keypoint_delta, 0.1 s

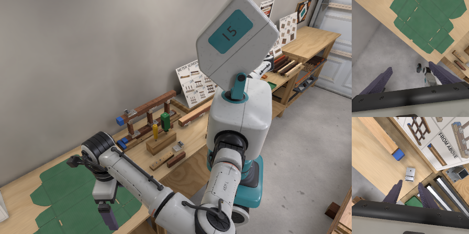R 443 905 1427, 0 100 0, 13 0 99, 56. L -184 637 339, 0 100 0, -2 0 100, 128. Base. Camera 1020, 0 64 77, 100 1 0

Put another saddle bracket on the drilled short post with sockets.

R502521498500500500500500500 L500500500 B500500500
